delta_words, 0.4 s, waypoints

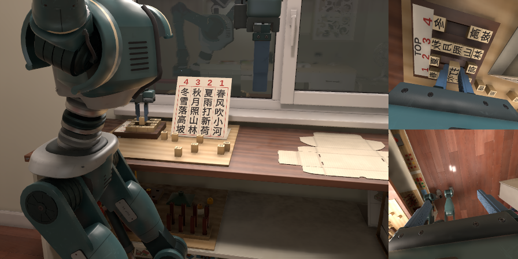R 108 86 591, 0 100 0, -17 0 -99, 110. L -224 398 1513, 0 100 0, 99 0 -13, 23. Base. Camera 478, 0 28 96, 100 0 0

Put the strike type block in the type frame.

R right 0 L down 18 tipaway 0 close 23 B500500500
